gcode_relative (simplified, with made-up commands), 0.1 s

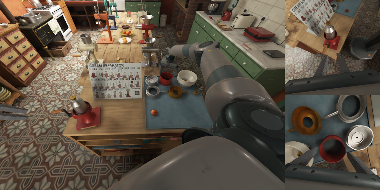R 674 -655 932, 5 -9 -99, 87 50 0, 128. L 649 315 1132, 4 -50 -87, -100 -8 0, 36. Base. Head -32 50. Camera 122 -41 1601, 54 -33 -77, -53 -85 0

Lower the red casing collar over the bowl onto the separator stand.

T1 G91 G1 X0.2 Y-0.6 Z-5.3
